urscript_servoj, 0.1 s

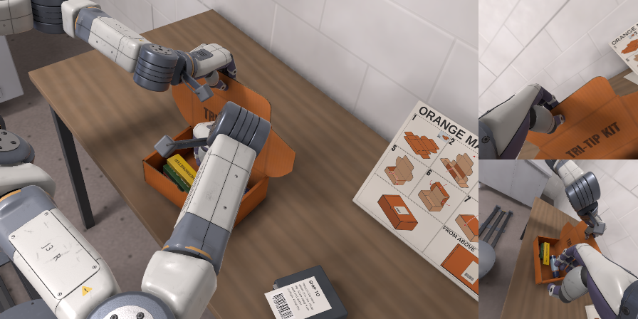R joints 63 97 -57 125 118 -61 -36, 381 -328 1129, 0 2 -100, 51 86 2, 37, tips 15 21 124, 21 73 125, 4 73 125, -13 74 122, -28 76 109. L joints 82 -7 -88 85 17 -93 88, 598 -168 1120, 46 0 -89, -89 0 -46, 0, tips 15 -40 124, 21 -52 125, 3 -52 124, -13 -52 121, -27 -57 109. Torso joints 780. Base. Camera -40 -746 1798, 53 43 -73, 69 -72 7
servoj([1.1079, 1.6997, -1.0022, 2.1764, 2.0570, -1.0724, -0.6213]) # right
rq_move(156) # right
set_thumb([0.015, 0.021, 0.124]) # right
set_index([0.021, 0.073, 0.125]) # right
set_middle([0.004, 0.073, 0.125]) # right
set_ring([-0.013, 0.074, 0.122]) # right
set_little([-0.028, 0.076, 0.109]) # right
servoj([1.4296, -0.1164, -1.5290, 1.4817, 0.3017, -1.6145, 1.5391]) # left
rq_move(255) # left
set_thumb([0.015, -0.040, 0.124]) # left
set_index([0.021, -0.052, 0.125]) # left
set_middle([0.003, -0.052, 0.124]) # left
set_ring([-0.013, -0.052, 0.121]) # left
set_little([-0.027, -0.057, 0.109]) # left
set_torso([0.780])
set_base([0.000, 0.000, 0.0000])

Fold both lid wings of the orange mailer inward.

servoj([1.0801, 1.6894, -1.0482, 2.0807, 2.1474, -0.9997, -0.6263]) # right
rq_move(155) # right
set_thumb([0.015, 0.020, 0.124]) # right
servoj([1.4088, -0.1373, -1.6289, 1.5308, 0.1310, -1.6889, 1.6516]) # left
rq_move(254) # left
set_thumb([0.022, -0.081, 0.099]) # left
set_index([0.019, -0.031, 0.113]) # left
set_middle([0.005, -0.042, 0.118]) # left
set_ring([-0.012, -0.046, 0.119]) # left
set_little([-0.027, -0.055, 0.108]) # left
set_base([0.000, 0.000, -0.0001])
